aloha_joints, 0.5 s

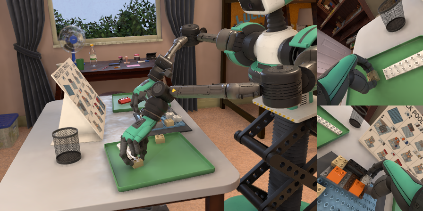R joints 120 60 -119 115 57 -52 66, 559 -210 54, 1 1 -100, 100 4 1, 27, tips 15 26 124, 24 68 125, 6 68 125, -10 43 56, -22 42 51. L joints 95 33 -92 80 50 -69 71, 679 157 29, -1 1 -100, -96 -28 0, 25, tips 15 -25 124, 23 -66 125, 6 -65 125, -10 -41 57, -21 -40 52. Torso joints 171. Base. Camera 831 966 459, -26 -92 -30, -96 29 -4
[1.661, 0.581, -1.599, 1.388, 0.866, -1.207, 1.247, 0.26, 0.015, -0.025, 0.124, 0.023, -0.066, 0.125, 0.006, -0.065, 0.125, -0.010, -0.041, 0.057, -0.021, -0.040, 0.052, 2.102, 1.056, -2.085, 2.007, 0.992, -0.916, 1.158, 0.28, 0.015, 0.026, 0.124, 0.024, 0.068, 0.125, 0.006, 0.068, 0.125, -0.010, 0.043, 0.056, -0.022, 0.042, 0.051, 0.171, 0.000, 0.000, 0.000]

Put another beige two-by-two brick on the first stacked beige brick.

[1.672, 0.578, -1.589, 1.400, 0.877, -1.226, 1.238, 0.11, 0.019, -0.063, 0.107, 0.021, -0.045, 0.117, 0.005, -0.045, 0.116, -0.010, -0.042, 0.056, -0.021, -0.041, 0.051, 2.124, 1.043, -2.081, 1.992, 1.029, -0.928, 1.143, 0.35, 0.015, 0.022, 0.124, 0.024, 0.073, 0.125, 0.006, 0.072, 0.125, -0.010, 0.043, 0.056, -0.021, 0.041, 0.051, 0.173, 0.000, 0.000, 0.000]
